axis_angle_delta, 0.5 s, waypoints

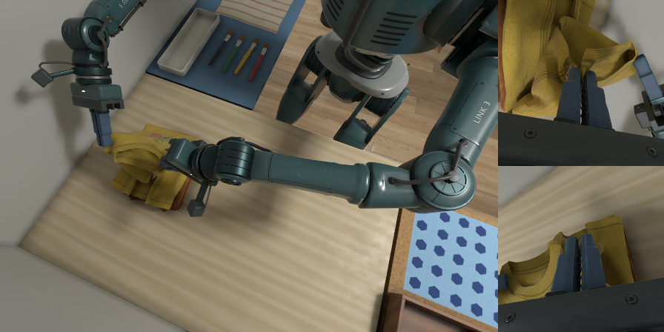R 651 -264 185, 55 47 -69, 29 -88 -37, 4. L 592 -124 173, 32 -71 -63, 26 -57 78, 4. Base. Camera 631 146 684, -29 -25 -93, -68 74 1

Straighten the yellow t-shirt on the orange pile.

right position: 3.7 1.4 -5.4; rotation: 0.63 -0.56 -0.54 0.8; gripper: 0.6
left position: 4.1 1.5 -5.1; rotation: -0.88 -0.48 -0.08 1.8; gripper: 0.4
base: 0.0 0.0 0.0
